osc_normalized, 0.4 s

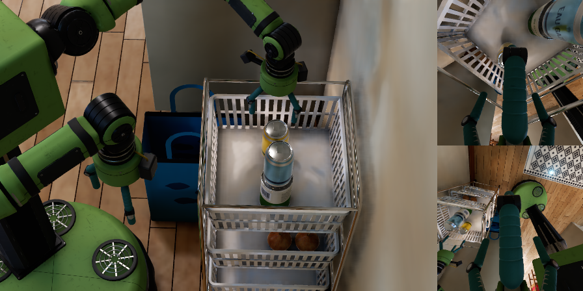R 406 78 1110, 0 0 -100, 0 -100 0, 102. L 335 553 870, 0 0 -100, 52 -85 0, 102. Camera 1012 -252 2240, -42 38 -83, 68 73 -1

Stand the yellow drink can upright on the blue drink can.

[0.000, 0.000, 0.000, 0.000, 0.000, 0.000, -1.00, 0.008, 0.011, -0.167, 0.010, 0.007, 0.025, -1.00]
